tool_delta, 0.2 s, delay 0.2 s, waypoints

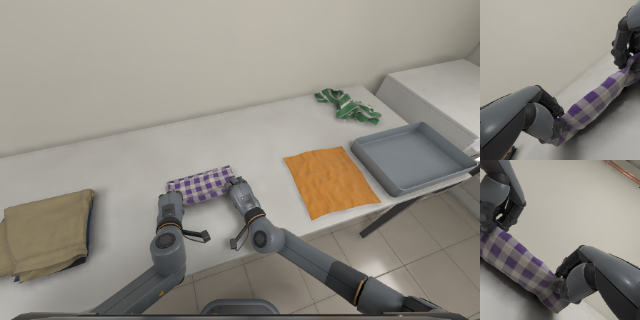R -32 635 372, -32 66 68, -29 -75 60, 0, tips 17 43 121, 25 59 125, 6 60 124, -13 54 121. L -202 633 314, -15 88 44, 23 47 -85, 0, tips 17 -42 122, 24 -58 124, 6 -58 124, -13 -52 121. Base. Head 0 52. Camera 1503, 0 78 62, 100 0 0

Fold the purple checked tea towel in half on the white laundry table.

R501483498503500500500t503521490i499483493m500493497r500501500 L501517504499501500500t503477489i499516494m500509496r500500500 B500500500 E499500
